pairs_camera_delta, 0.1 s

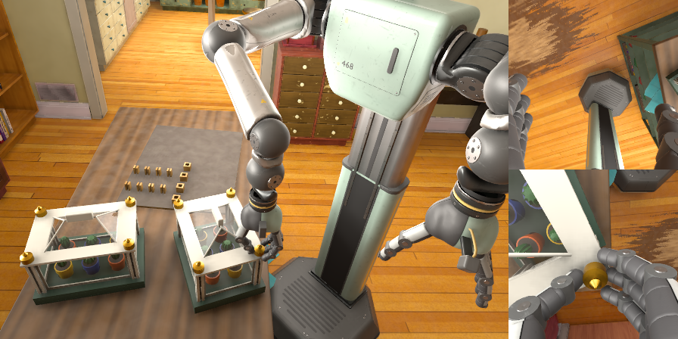R 11 189 868, -5 79 61, 100 2 5, 21, tips 0 -18 145, 23 13 146, 0 20 147, -23 14 146. L 291 163 588, -6 78 62, -91 -30 29, 126, tips 0 76 145, 23 -74 147, 0 -74 147, -23 -74 147. Base. Camera 847, 6 -79 -61

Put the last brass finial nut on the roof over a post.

R: position x=-1 y=-1 z=+0 rotation rx=-1.6 ry=+21.4 rz=+16.7 grip=-15 thumb thumb_x=+0 thumb_y=+3 thumb_z=-1 index index_x=+0 index_y=+1 index_z=+0 middle middle_x=+0 middle_y=-6 middle_z=-1 ring ring_x=+0 ring_y=+0 ring_z=+0 | L: position x=+0 y=+0 z=+0 | base forward=+0 left=+0 turn_left=+0.0
